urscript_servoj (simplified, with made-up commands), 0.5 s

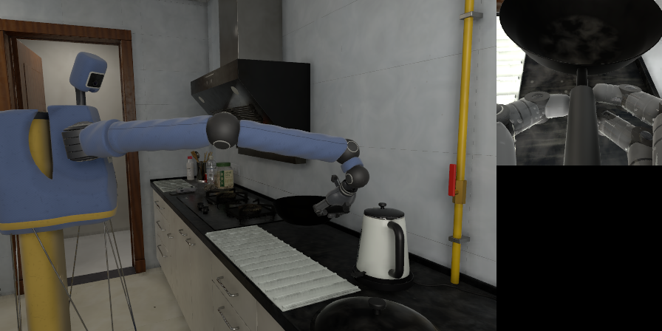R joints 98 41 -128 36 -66 78 100, 953 -545 141, 7 75 -66, 100 -9 0, 9, tips 0 -18 158, 15 23 161, -15 3 159. Torso joints 661. Base. Camera 189 -1662 496, 36 93 -12, 93 -36 -2
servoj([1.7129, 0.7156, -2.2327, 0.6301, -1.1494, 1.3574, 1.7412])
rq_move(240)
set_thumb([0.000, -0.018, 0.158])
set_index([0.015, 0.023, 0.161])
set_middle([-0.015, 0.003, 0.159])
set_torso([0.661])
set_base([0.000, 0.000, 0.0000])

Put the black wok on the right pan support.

servoj([1.6255, 0.9153, -1.7311, 0.9745, -1.2057, 0.9540, 1.9311])
rq_move(255)
set_thumb([0.000, -0.004, 0.149])
set_index([0.015, 0.005, 0.152])
set_middle([-0.015, -0.003, 0.155])
set_torso([0.662])
set_base([0.000, 0.000, -0.0002])
